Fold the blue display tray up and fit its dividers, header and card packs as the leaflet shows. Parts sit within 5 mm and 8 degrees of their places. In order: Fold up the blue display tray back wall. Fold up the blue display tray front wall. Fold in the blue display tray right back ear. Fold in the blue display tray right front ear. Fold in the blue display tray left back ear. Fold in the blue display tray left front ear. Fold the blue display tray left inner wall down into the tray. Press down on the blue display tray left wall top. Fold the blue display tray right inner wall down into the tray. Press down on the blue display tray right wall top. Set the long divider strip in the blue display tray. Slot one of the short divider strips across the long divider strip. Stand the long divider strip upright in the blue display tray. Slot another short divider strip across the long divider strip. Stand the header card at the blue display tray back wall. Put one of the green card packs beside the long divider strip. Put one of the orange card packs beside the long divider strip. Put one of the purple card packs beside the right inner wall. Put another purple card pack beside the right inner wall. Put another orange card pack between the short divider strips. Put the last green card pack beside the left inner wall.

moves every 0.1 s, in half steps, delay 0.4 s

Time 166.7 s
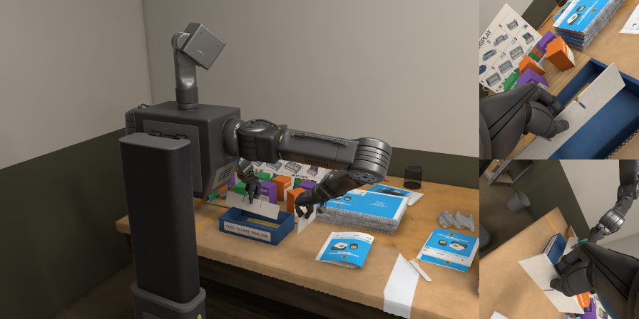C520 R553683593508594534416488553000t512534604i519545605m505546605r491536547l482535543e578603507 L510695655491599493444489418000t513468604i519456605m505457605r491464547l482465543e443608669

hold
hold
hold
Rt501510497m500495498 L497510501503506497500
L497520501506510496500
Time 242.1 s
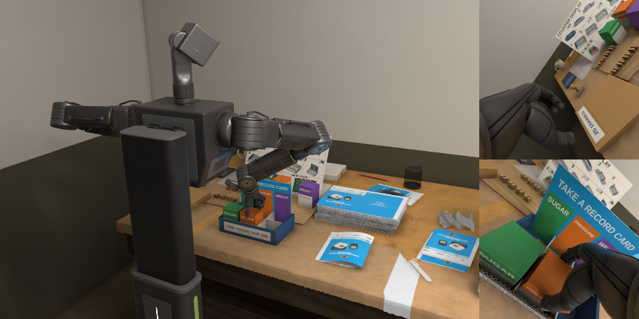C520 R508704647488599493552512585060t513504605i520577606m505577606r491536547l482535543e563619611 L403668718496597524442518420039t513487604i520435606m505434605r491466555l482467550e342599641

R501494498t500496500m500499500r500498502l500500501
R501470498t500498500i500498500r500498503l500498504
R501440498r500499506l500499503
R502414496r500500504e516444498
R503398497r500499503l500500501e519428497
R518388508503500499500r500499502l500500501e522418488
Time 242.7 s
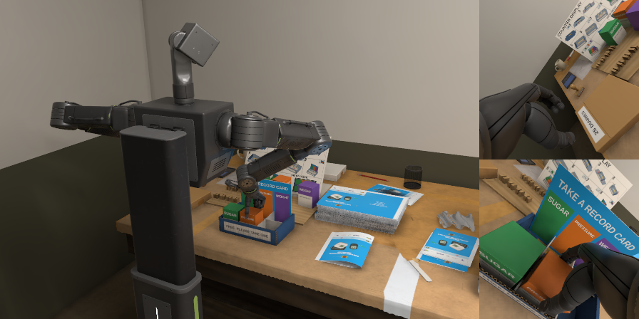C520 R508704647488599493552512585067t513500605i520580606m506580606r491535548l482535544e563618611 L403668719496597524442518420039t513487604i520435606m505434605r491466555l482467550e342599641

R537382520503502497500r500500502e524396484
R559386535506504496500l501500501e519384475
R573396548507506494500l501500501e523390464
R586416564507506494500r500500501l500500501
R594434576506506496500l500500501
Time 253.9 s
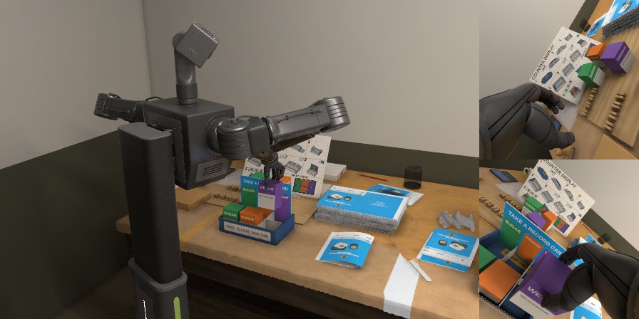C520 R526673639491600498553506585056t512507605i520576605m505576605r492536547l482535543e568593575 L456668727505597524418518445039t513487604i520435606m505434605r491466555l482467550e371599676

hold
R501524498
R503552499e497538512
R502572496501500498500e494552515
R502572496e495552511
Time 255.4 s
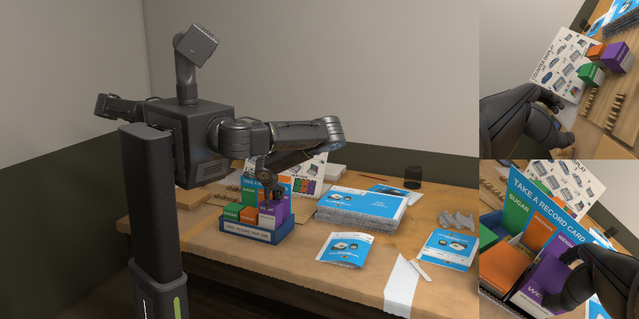C520 R527692638492600498553506584056t512507605i520576605m505576605r492536547l482535543e567607578 L456668727505597524418518445039t513487604i520435606m505434605r491466555l482467550e371599676

hold
hold
R496514490509500495500
R492530484516500492500
R492544484516500492500e493568480
R494544489e492566477
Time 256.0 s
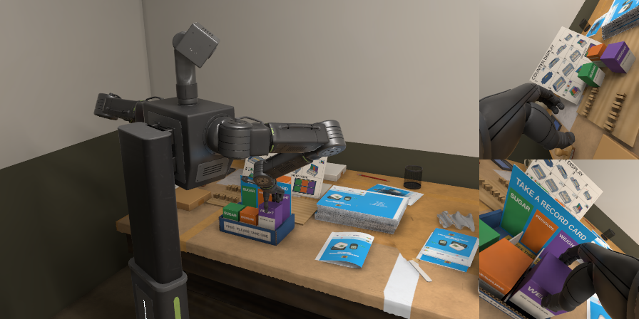C520 R526694638495600503553500585056t512507605i520576605m505576605r492536547l482535543e567609577 L456668727505597524418518445039t513487604i520435606m505434605r491466555l482467550e371599676

R497542492e493554480
R498536495e491540490
R499524497
R499512497
hold
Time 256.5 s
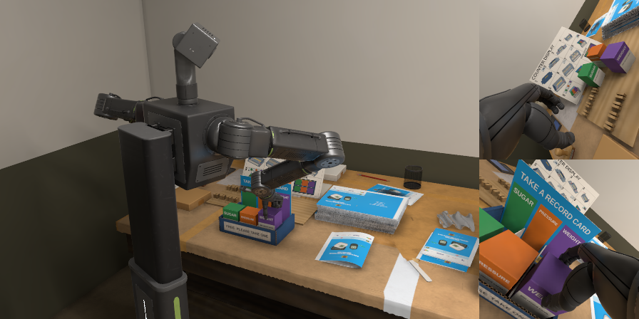C520 R525701636499599510553492584056t512507605i520576605m505576605r492536547l482535543e566620574 L456668727505597524418518445039t513487604i520435606m505434605r491466555l482467550e371599676

hold
hold
R499504497t503526496i499487500m499486499 Lt500502500i500497500m500498500
Rt501509500i500496500m500495500 Lt500508500i500492500m500492500
Rt500499500i500501500m500501500 Lt500513500i500487500m500487500
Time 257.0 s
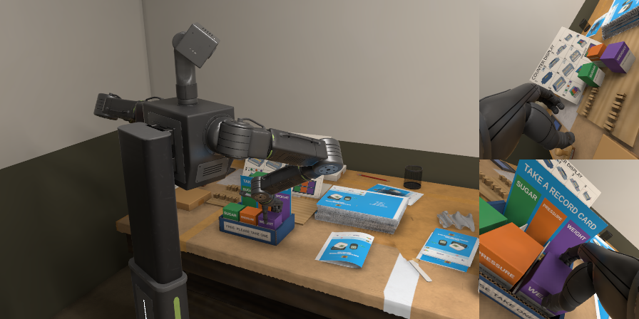C520 R525704636499599511553492584056t512507605i520576605m505576605r492536547l482535543e565623573 L456668727505597524418518445039t513487604i520435606m505434605r491466555l482467550e371599676

Rt500499500i500501500m500501500 Lt500517500i500484500m500484500
Rt500499500i500502500m500502500 Lt500516499i500487500m500484500
Rt500498500i500502500m500502500
Rt500494499i500505500m500505500r500499501l500499501 Li500495499
Rt501493500r500499504
Rt501496500i500502500m500502500r500499503l500499502
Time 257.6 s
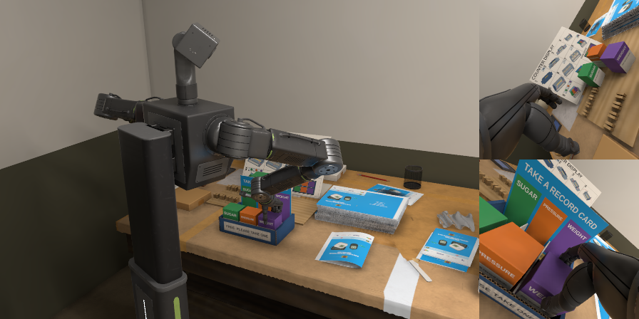C520 R525705636499599511553492584061t512504604i520578605m505578605r492536547l482535543e565623573 L456668727505597524418518445076t512505605i520416606m506416606r491466555l482467550e371599676

Ri500498500m500498500r500499505l501499505
Rt500501500i500497500m500497500r500499504
Rt500501500i500497500m500497500r500499504
R501494498t500501500 L502496496500502500500
R501470498l500500501 L511486494499514502500
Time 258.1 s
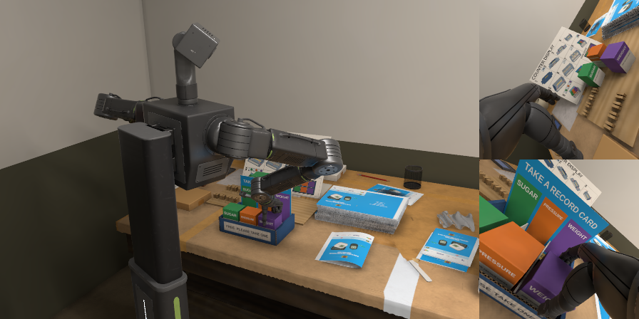C520 R525705636499599511553492584071t513498604i520582605m505582605r492535551l482534546e565623573 L456668727505597524418518445080t512509604i520412605m506411606r491466555l482467550e371599676

R501440498r500500501e513460499 L525478491499530502500
R500414496e519440497 L542474487499542502500
R503400493l500499501e521430491 L557478482499548502500
R523402471499502497500e527426466 L571488480501552503500
R546410441499506493500e533426436 L583500478500552504500
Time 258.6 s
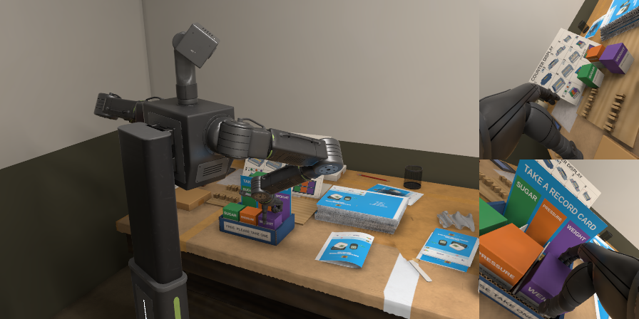C520 R525701636499599511553492584067t513499604i520579605m505579605r492534555l482533549e566621573 L457666726505597523415517450080t512509604i520412605m506411606r491466555l482467550e372598676

R568428414497508492500e533432403 L597514475500554504500
R581444397498510490500e532440377 L607528473498552504500
R589458390497510492500e522458349 L616542470498554504500
R591466386497510492500e505486320 L623556471498552504500
R591472384495510491500e486506297 L625564470499552502500
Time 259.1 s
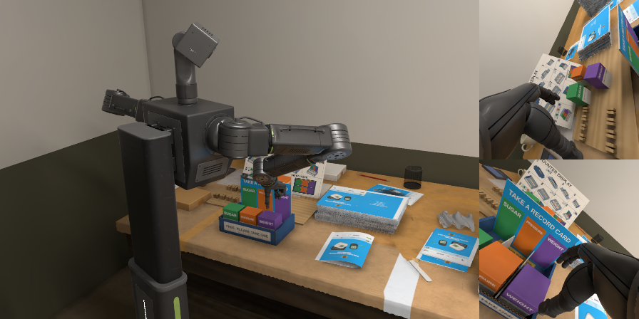C520 R531683630501599510555490583067t513499604i520579605m505579605r492534555l482532550e572607564 L471665723510597520403514482080t512509604i520412605m506411606r491466555l482467550e380598685

R592478382496512490500e464520290 L626568468499552502500
R592482382496512490500e442518301 L627566466501552503500
R593484380496512490500e425506315 L626566463501552503500
R593486380496512490500e414494332 L619560465501552503500
R593486380496510490500 L607554466500552504500
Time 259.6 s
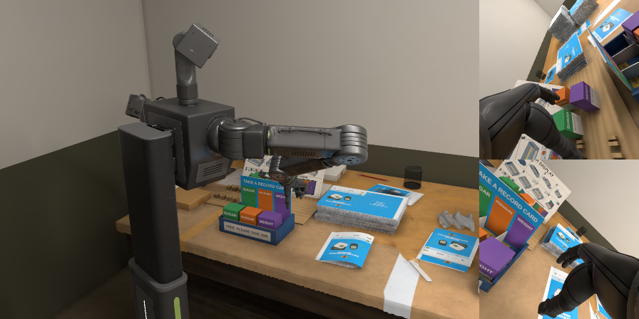C520 R549676608507599508560489580067t513499604i520579605m505579605r492534555l482532550e573604529 L495676718514598514402512518080t513509604i520412605m506411606r491466555l482467550e401607698

R592486382498510490500 L590544470499552502500
R591484384498510490500 L572534473499550502500
R591484384498510490500 L545522480499536502500
R591482384497508492500
R591482384497508492500
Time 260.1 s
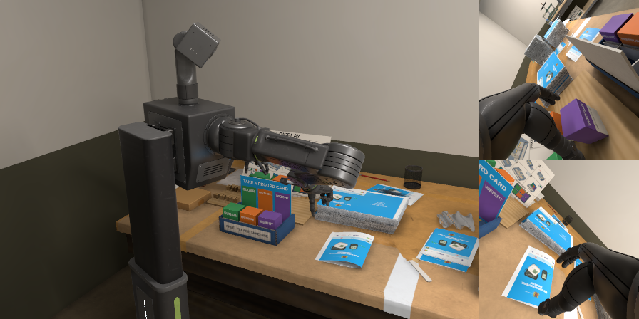C520 R568673585515599504565487575067t513499604i520579605m505579605r492534555l482532550e556603495 L519688711515599508415509551080t513509604i520412605m506411606r491466555l482467550e428619702

R591482384499508493500
R591482384498510490500e442490467
R588482391498512490500e454492475
R563486420
R534492454
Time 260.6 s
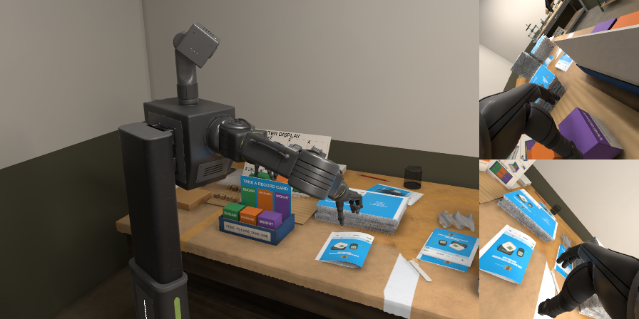C520 R587670562520598502568485572067t513499604i520579605m505579605r492534555l482532550e537601480 L525691709515599505424509564080t513509604i520412605m506411606r491466555l482467550e437623700

R512496481
hold
R498498499499500497500
hold
hold
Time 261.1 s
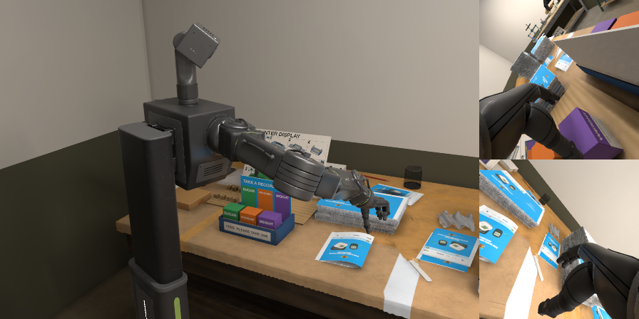C520 R599668547523597500571483568067t513499604i520579605m505579605r492534555l482532550e531600476 L525691709515599505424509564080t513509604i520412605m506411606r491466555l482467550e437623700

hold
hold
hold
R497498501
R497500503 L497500503
hold
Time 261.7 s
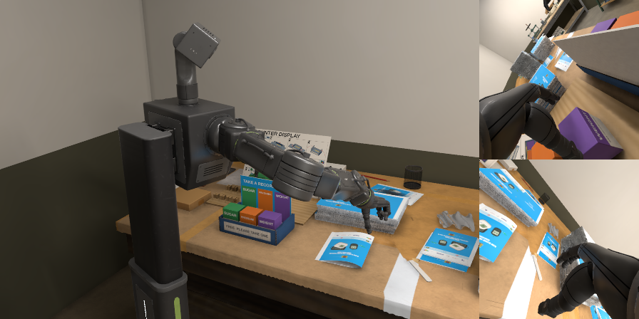C520 R599668547524597500571483569067t513499604i520579605m505579605r492534555l482532550e531600476 L525691709515599505424509564080t513509604i520412605m506411606r491466555l482467550e437623700

R497500503
L497498501
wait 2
L496518500
L496536500501500498500
L496548500
L498546499
L497544501
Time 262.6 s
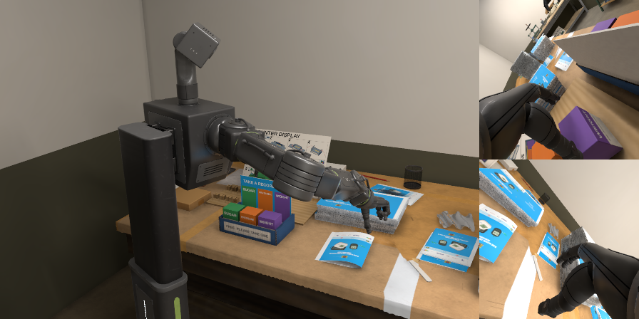C520 R599668548524597500571483569067t513499604i520579605m505579605r492534555l482532550e531600476 L524691709515599505424509564080t513509604i520412605m506411606r491466555l482467550e437623700

L496538498
L496528498
hold
hold
hold
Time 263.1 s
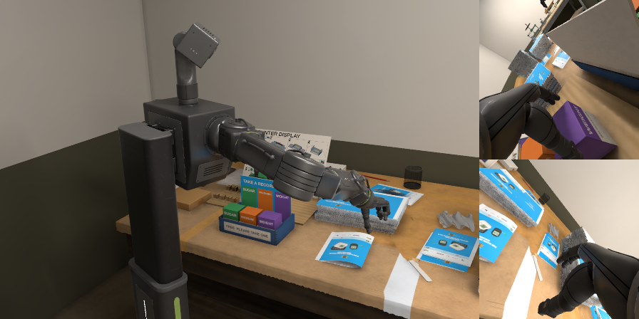C520 R599668548524597500571483569067t513499604i520579605m505579605r492534555l482532550e531600476 L524700710516599505424509564080t513509604i520412605m506411606r491466555l482467550e439629698

hold
Lt500492501i500505501m500504500
hold
Li500505500m500504499
Lt500496500i500504500m500504500
Lt500501500i500504500m500505500
